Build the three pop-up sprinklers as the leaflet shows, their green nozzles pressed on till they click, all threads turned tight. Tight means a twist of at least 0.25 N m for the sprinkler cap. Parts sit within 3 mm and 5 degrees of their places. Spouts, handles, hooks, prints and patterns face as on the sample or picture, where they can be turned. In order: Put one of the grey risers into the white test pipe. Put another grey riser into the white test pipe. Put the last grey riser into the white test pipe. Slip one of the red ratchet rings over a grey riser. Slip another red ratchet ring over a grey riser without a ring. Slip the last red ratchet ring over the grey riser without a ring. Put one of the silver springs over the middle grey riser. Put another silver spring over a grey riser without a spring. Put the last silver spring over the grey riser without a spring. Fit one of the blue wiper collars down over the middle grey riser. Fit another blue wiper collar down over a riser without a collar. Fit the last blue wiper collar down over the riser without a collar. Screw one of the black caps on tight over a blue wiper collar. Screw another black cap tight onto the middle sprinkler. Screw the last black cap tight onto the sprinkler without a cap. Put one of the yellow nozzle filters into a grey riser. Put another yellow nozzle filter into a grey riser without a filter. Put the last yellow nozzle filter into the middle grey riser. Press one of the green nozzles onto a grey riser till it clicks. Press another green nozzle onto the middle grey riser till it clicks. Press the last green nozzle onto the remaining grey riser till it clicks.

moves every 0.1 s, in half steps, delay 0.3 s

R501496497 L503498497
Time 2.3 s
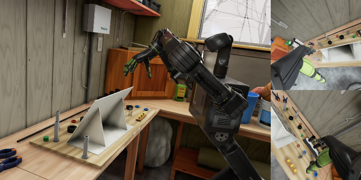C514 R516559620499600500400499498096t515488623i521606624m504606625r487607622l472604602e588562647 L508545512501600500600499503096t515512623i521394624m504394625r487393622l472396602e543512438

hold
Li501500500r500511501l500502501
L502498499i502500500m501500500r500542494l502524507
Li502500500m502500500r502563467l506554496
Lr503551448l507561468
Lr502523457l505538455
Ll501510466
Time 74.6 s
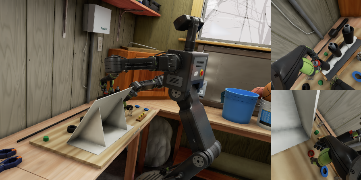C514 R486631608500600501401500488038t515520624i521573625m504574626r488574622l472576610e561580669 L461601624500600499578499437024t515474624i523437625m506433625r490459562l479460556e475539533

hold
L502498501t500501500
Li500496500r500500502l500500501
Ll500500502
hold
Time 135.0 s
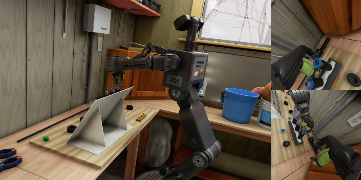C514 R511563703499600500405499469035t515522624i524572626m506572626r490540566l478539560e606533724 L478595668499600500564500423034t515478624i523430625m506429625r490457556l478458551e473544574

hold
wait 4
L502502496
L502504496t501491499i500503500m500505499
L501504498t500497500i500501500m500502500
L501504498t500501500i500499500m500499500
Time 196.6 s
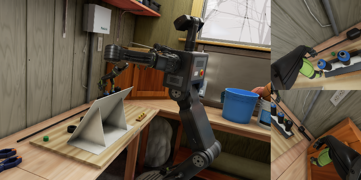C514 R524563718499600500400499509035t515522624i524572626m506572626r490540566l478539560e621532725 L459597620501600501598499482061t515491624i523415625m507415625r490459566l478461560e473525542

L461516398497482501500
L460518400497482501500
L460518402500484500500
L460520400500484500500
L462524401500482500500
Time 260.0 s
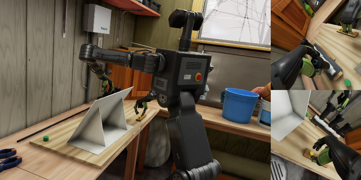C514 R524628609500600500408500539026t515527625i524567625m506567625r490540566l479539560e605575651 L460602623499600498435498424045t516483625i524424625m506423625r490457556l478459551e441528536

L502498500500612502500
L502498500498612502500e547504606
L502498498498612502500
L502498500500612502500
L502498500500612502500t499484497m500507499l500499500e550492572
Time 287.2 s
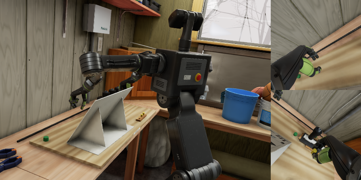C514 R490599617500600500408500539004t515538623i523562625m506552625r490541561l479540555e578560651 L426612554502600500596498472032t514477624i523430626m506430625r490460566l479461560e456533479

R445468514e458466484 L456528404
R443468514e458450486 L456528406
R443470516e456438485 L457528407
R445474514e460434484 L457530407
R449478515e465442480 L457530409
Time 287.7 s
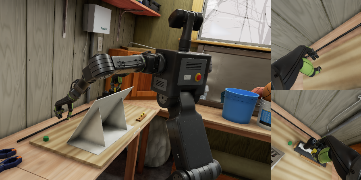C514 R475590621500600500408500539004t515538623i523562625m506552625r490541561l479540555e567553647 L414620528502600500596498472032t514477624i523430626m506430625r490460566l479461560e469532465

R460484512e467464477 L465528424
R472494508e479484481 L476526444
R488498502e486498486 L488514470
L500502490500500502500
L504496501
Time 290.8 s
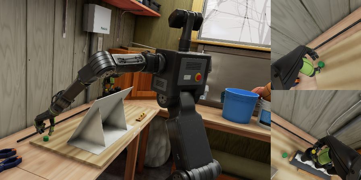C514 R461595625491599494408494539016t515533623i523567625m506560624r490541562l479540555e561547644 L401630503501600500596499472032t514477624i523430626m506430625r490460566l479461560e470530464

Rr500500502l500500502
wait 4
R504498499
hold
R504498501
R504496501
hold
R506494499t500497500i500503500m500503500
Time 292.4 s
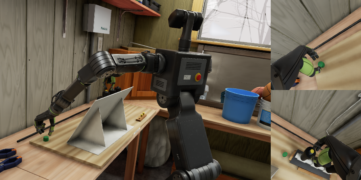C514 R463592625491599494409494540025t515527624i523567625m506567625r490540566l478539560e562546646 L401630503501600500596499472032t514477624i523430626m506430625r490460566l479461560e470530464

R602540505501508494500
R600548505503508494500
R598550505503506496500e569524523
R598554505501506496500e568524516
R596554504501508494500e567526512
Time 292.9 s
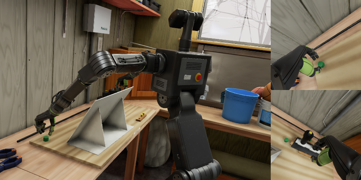C514 R488597627494600496411496546026t514527624i523567625m506567625r490540566l478539560e578548656 L401630503501600500596499472032t514477624i523430626m506430625r490460566l479461560e470530464

R594556504503508494500e566530506
R592558504503508496500e568530502
R590560504503508496500e569528498
R586562505503506496500e568528494
R570556505501506496500e556524492
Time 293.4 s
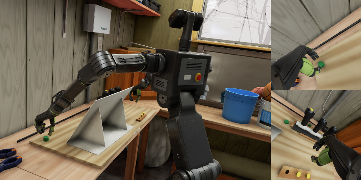C514 R514612629497600499415498552026t514527624i523567625m506567625r490540566l478539560e598555660 L401630503501600500596499472032t514477624i523430626m506430625r490460566l479461560e470530465

R552546504500504498500e540520492
R528526502
hold
hold
hold
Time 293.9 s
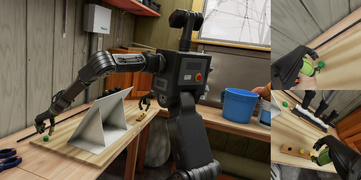C514 R532627630499600500417499556026t514527624i523567625m506567625r490540566l478539560e615562659 L401630503501600500596499472032t514477624i523430626m506430625r490460566l479461560e470530465

hold
hold
R502498502
hold
hold
R500500500
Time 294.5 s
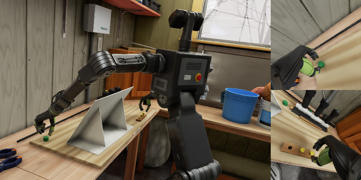C514 R532627630499600500417499556026t514527624i523567625m506567625r490540566l478539560e615563658 L401630503501600500596499472032t514477624i523430626m506430625r490460566l479461560e470530465

hold
hold
R502506500
R502514500500500498500
R502522498
R502524498
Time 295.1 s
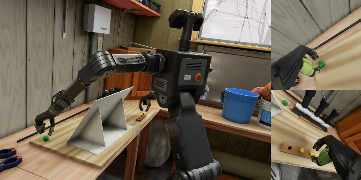C514 R532627630499600500417499556026t514527624i523567625m506567625r490540566l478539560e615563658 L401630503501600500596499472032t514477624i523430626m506430625r490460566l479461560e470530465

R502522500
R502516500
R502508500
hold
hold
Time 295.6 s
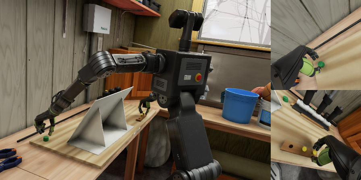C514 R532633630500600500417500556026t514527624i523567625m506567625r490540566l478539560e615566657 L401630503501600500596499472032t514477624i523430626m506430625r490460566l479461560e470530465

Rt501505500i500496500m500495500
hold
Rt500505500i500496500m500495500
Rt500504500i500496500m500495500
Rt500499500i500501500m500495500
Rm500495500
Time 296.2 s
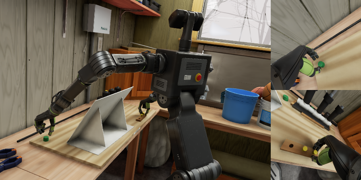C514 R532634630500600501417500556019t515530624i523564625m506563625r490540566l478539560e615566657 L401630503501600500596499472032t514477624i523430626m506430625r490460566l479461560e470530465

Rm500495500
Rm500495500
Rm500495500
Rt500502500m500500499
Rt500505499i500498500m500500499r500500498l501500498
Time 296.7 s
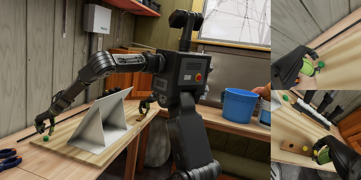C514 R532634630500600501417500556015t515530624i523564625m506556625r490540566l478539560e615566657 L401630503501600500596499472032t514477624i523430626m506430625r490460566l479461560e470530465

Rr500500497
Rt500504499l501500497
Rr500500497
Rl500501498
Rr499501498
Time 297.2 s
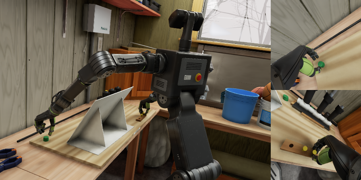C514 R532634630500600501417500556012t515532624i524564625m506553624r490540564l479539558e615566657 L401630503501600500596499472032t514477624i523430626m506430625r490460566l479461560e470530465

Rl500501499
R500494502
R495474503
R486450510i500498499m500499500e484470514
R466434525
R443430540t500501500
R432432548
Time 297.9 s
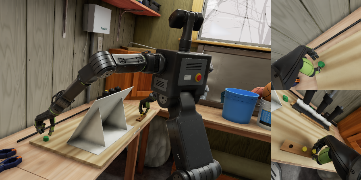C514 R531632630500600500417500556009t515534623i523563625m506553624r490541561l479540555e615565657 L401630503501600500596499472032t514477624i523430626m506430625r490460566l479461560e470530465

R431434552
R431434552t500501500e452450511
R429434552
R427436552i500499500m500499500
R429438552t500501500
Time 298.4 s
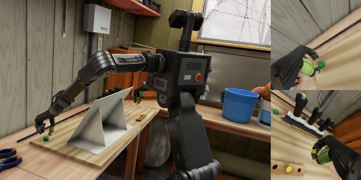C514 R516614641501600500417500556007t515535624i524562625m506552624r490541561l479540555e605554661 L401630503501600500596499472032t514477624i523430626m506430625r490460566l479461560e470530465

R429438554
R429440554t500502500
R429442554i500498500e436466484
R429444552m500499500e434468480
R439458545e440474479
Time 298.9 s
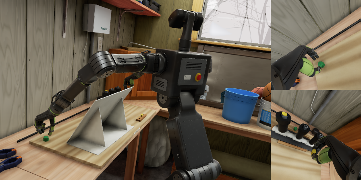C514 R496597655501600500417501556007t515535624i524562625m506551624r490541561l479540555e591543662 L401630503501600500596499472032t514477624i523430626m506430625r490460566l479461560e470530465

R452476535t501502499i499497499
R477486521t500502499m500499500
R495492505
Ri500499500
hold
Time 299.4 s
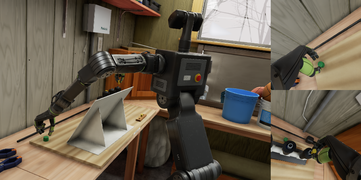C514 R478586668501600500417501556004t515537624i524561625m506550624r490541561l479540555e576536657 L401630503501600500596499472032t514477624i523430626m506430625r490460566l479461560e470530464

hold
hold
hold
hold
hold
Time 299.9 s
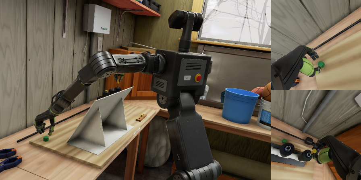C514 R477585669500600500417500556003t515537623i524561625m506550624r490541561l479540555e575536656 L401630503501600500596499472032t514477624i523430626m506430625r490460566l479461560e470530464

R510500501488502512500
R514504504479502521500
R513514506483500516500
R508520501
R502522498
R500520498
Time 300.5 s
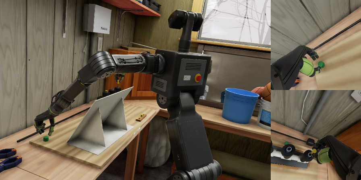C514 R478586669491599491418498557003t515537623i524561625m506550624r490541561l479540555e579539658 L401630503501600500596499472032t514477624i523430626m506430625r490460566l479461560e470530464

R502518498
R504514501
R504506501
Ri500498500
hold
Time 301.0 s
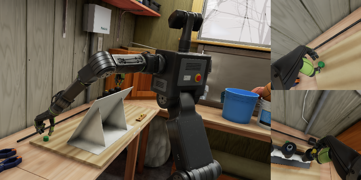C514 R478592669490599490418498557003t515537623i524561625m506550624r490541561l479540555e581543658 L401630503501600500596499472032t514477624i523430626m506430625r490460566l479461560e470530464

hold
hold
R502504500
R502508500
Rt500501500i500499500
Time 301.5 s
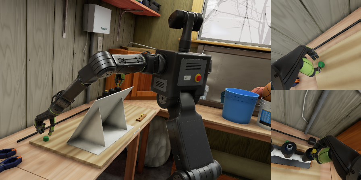C514 R478593669490599490418498557003t515537623i524560625m506550624r490541561l479540555e581544658 L401630503501600500596499472032t514477624i523430626m506430625r490460566l479461560e470530464

Rt500499500i500501500m500501500
R504498499t500497500i500503500m500504500
Rt500494500i500506500m500506500
Rt500494501i500505500m500513501r500500502l500500502
Ri500501500r500499503l500499503
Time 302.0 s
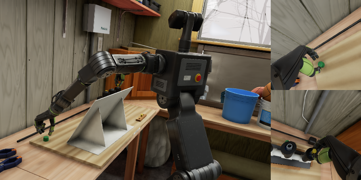C514 R478594669490599490418498557004t515536623i524561626m506550624r490541561l479540555e580544658 L401630503501600500596499472032t514477624i523430626m506430625r490460566l479461560e470530464

hold
Rr500500502l501499502
Rm500501500r500500502
Rl500500501
Rl500500501
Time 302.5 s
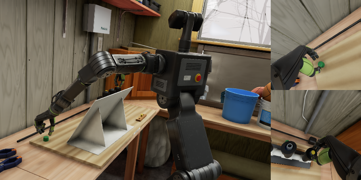C514 R478594669490599490418498557019t514530624i524564625m506564625r490540564l479539558e581544658 L401630503501600500596499472032t514477624i523430626m506430625r490460566l479461560e470530464

hold
R504494499t500497500i500502500m500503500
R514478490
R526466478500500498500i500502500
R547482455503500496500
R566508435505500497500e548500515
R574530428t501500500e547512511
R572540428503500496500e540522506
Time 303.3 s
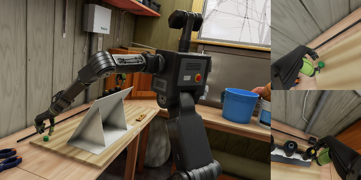C514 R481591667491599490418498557025t514527624i524566625m506567625r490540566l478539560e583543659 L401630503501600500596499472032t514477624i523430626m506430625r490460566l479461560e470530464

R569550430503500494500e534528503
R567548431503500496500e530528501
R567550431505500497500e527530498
R567554433505500495500
R566556435503500494500
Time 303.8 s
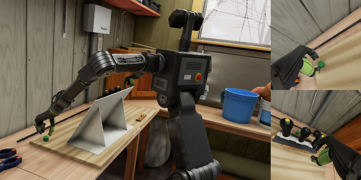C514 R499599648494600494418498557025t515527624i524567625m506567625r490540566l478539560e596547662 L401630503501600500596499472032t514477624i523430626m506430625r490460566l479461560e470530465

R564558435503500496500
R564560437503500496500
R562560441505500497500e511544481
R550556451505500497500
R536546465
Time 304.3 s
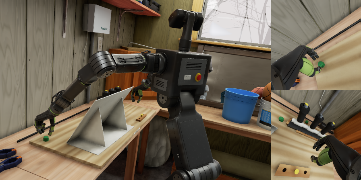C514 R516614630497600498418499557025t515527624i524567625m506567625r490540566l478539560e603558660 L401630503501600500596499472032t514477624i523430626m506430625r490460566l479461560e470530465

R519526483500498498500
R507506497
hold
hold
hold
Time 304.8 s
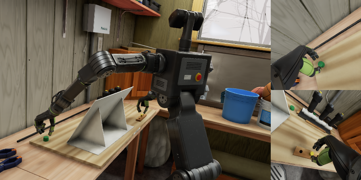C514 R528627619499600500418499557025t515527624i524567625m506567625r490540566l478539560e606567656 L401630503501600500596499472032t514477624i523430626m506430625r490460566l479461560e470530465

hold
R502500502
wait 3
R502506498
R504514499
R504520501
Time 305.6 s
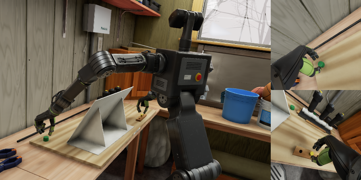C514 R528627620500600500418500557025t515527624i524567625m506567625r490540566l478539560e606567656 L401630503501600500596499472032t514477624i523430626m506430625r490460566l479461560e470530465

R502524500
R502522500
R502516500
hold
hold
